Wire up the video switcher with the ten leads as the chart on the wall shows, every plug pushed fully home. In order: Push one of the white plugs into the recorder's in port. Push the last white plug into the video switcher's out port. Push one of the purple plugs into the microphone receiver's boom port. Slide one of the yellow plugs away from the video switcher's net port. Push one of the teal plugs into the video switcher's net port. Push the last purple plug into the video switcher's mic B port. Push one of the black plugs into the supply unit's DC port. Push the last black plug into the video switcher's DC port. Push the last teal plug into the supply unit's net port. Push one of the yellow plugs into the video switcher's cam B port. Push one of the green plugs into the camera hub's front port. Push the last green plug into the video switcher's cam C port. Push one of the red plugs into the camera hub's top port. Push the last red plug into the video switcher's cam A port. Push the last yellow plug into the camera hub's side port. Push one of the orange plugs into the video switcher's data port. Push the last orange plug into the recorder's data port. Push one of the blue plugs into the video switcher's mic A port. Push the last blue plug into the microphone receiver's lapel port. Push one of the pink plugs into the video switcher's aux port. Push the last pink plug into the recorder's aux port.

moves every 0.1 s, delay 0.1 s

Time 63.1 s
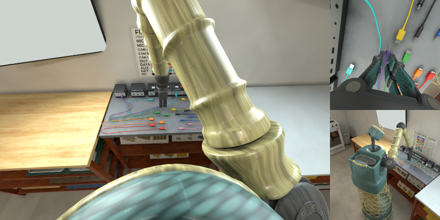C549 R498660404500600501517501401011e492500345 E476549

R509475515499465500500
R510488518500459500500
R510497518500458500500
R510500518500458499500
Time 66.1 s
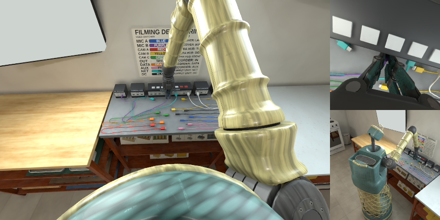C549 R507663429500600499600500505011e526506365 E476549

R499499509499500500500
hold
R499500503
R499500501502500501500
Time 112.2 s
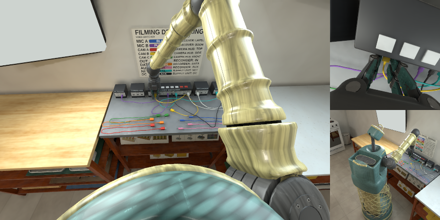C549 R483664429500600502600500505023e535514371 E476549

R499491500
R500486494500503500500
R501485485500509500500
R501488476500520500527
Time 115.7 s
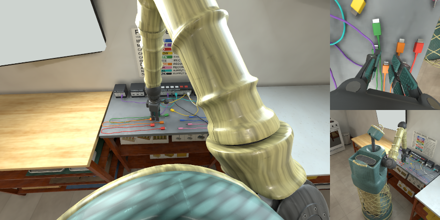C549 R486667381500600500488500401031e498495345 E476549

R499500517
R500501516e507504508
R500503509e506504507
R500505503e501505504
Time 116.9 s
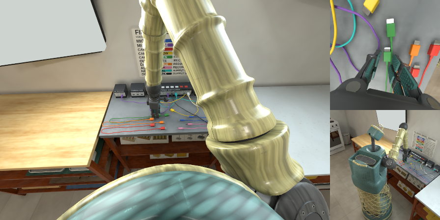C549 R486670389500600500488500401030e500499350 E476549

hold
hold
hold
R500491500
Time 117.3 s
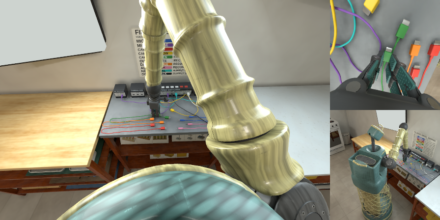C549 R486670389500600500488500401017e500499350 E476549

R498479501500498500500
R491465505500490500500
R482457511500480500500
R471465519500469500500
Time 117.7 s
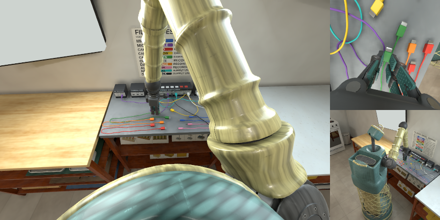C549 R484661390500600500494500400017e502493345 E476549

R464479525500460499500
R461492529500456499500
R459499529500455500500
R460500528500455500500e510522525
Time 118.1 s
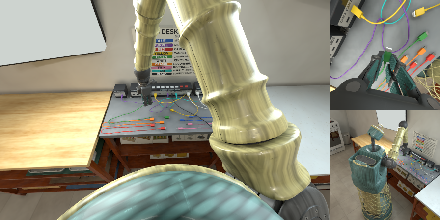C549 R470651400501600500549500413017e504492345 E476549

R460500528501456500500e511524526
R460500528501456501500e509527525
R462501527501457501500e507529523
R468504523501464501500
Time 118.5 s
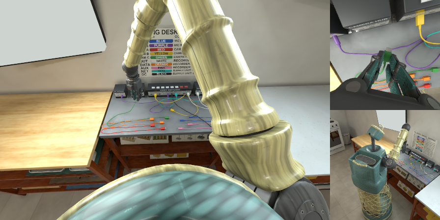C549 R452651413501600501593499464017e507503356 E476549

R476508517500474501500
R487519511500486500500
R495528507501495500500
R499526504
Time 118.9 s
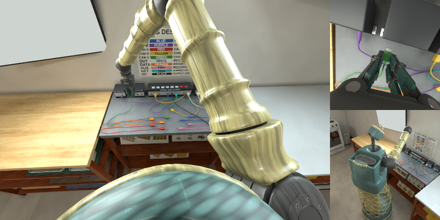C549 R441655421500600501600500505017e508515364 E476549

R500518502
R500508501
R500502501
hold
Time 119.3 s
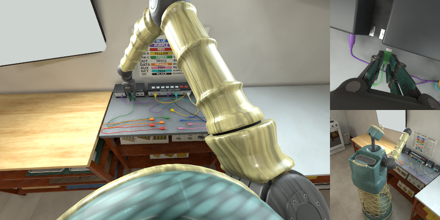C549 R441663422500600502600500506017e505521366 E476549

hold
hold
hold
R500500501
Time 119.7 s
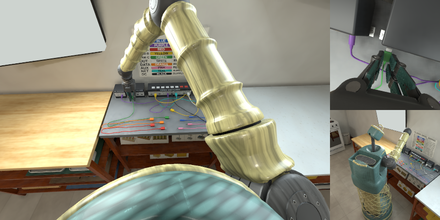C549 R441663423500600502600500505017e505521366 E476549

R500500503
R500499505
R500499506
R500500506
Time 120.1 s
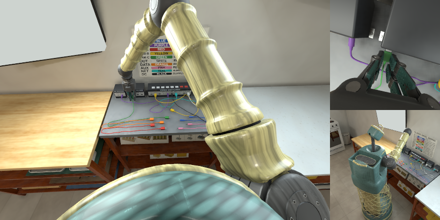C549 R441663424500600502600500505017e505521366 E476549

R500500507
R500499508
R499499509
R499500508
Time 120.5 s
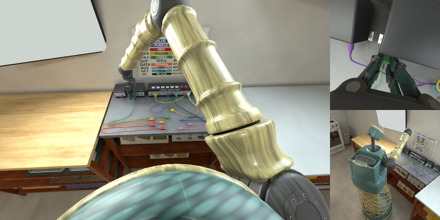C549 R441663426500600501600500505017e506523368 E476549

R500500506
R501500503
R501500501e504499501
R501500499e503498500
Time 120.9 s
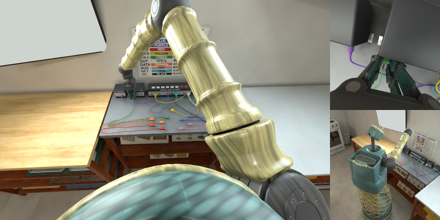C549 R441663427500600501600500506017e506524368 E476549

R500499498e500498499
R500499498500500500500e499498499
hold
hold
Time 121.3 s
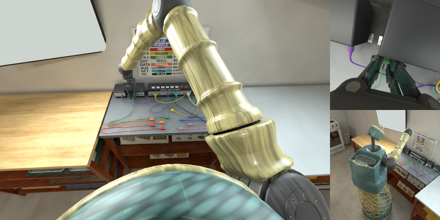C549 R441663427500600501600500506017e507524368 E476549

hold
R500499498500500500510
R500499498500500500506
hold
hold
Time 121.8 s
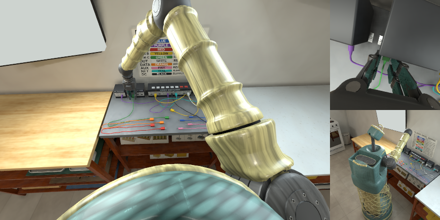C549 R441663427500600502600500506026e507523368 E476549

R500497500
R500491500
R504487495500503500500
R510487488500508500500
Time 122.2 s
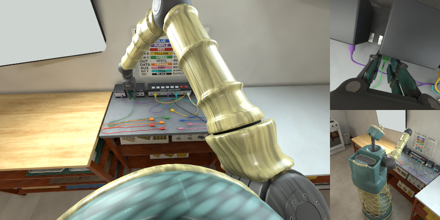C549 R441662427500600502600500506023e507522367 E476549

R520490480500516500527
R533496471500526500500
R542499467499534500500
R547499466499537500500e503469481
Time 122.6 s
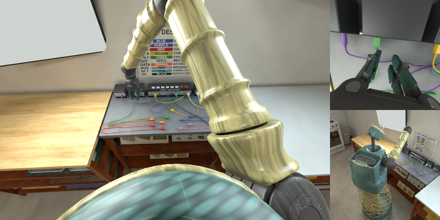C549 R450658418500600502598501481039e508511361 E476549

R548499467499539500500e503472481
R548499467499539500500e501475481
R548500468499539500500e501477482
R548500468499539500500e502480484
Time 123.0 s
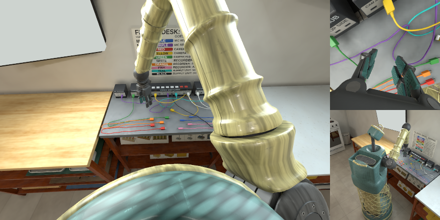C549 R471658403500600501571501430050e509497353 E476549

R548500468499538499500e504482486
R547499469499538499500e506484488
R540499473499532500500e506488491
R529500480500523500500e505492494
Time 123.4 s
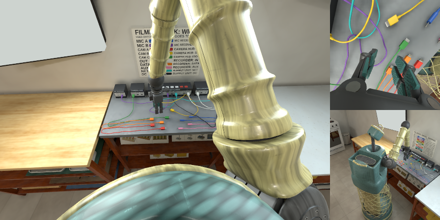C549 R492658389500600501519501402050e512489347 E476549

R517501488500514499500
R507501495499506499500
hold
R500500500500500500500
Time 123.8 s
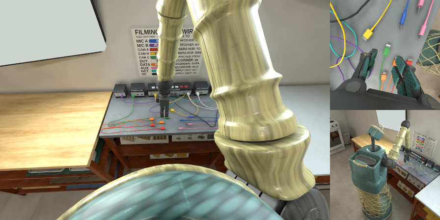C549 R501658383500600500494500400050e514487345 E476549

R500500500
hold
hold
R499500500500500500478
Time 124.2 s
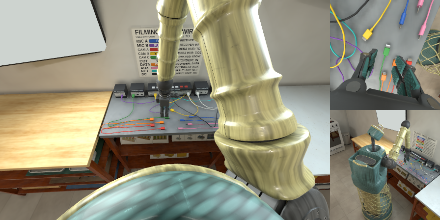C549 R501658383500600500494500400050e514487345 E476549

hold
hold
hold
R500505500
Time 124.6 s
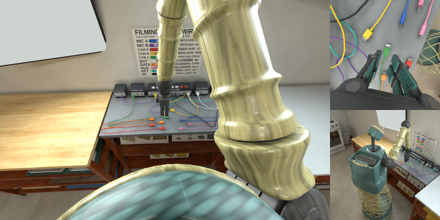C549 R501658384500600500494500400028e513487345 E476549

R500515500
R500523500500499500500
R500527499
R500522499
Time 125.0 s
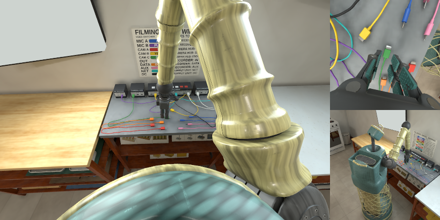C549 R501665384500600500495500400028e512492349 E476549

R500512499
R500504500500500500472
hold
hold
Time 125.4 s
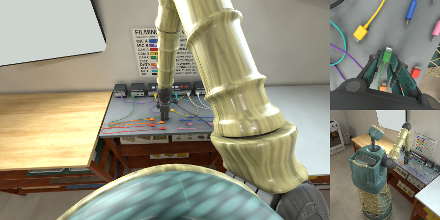C549 R501670383500600500495500400017e511497353 E476549

hold
R500495500
R500486500
R499473504500495500500
